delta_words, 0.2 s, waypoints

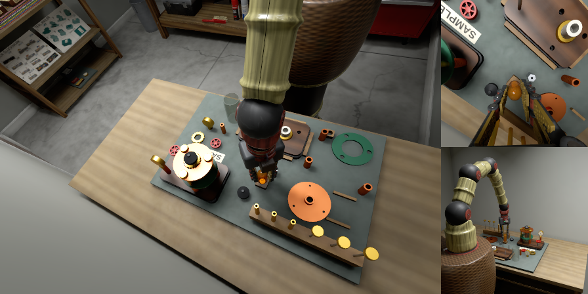R 12 582 233, 0 100 0, 96 0 27, 28. Base. Camera 668, -16 85 50, 98 19 0

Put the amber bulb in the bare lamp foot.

R up 14 tipaway 0 close 4 B500500500
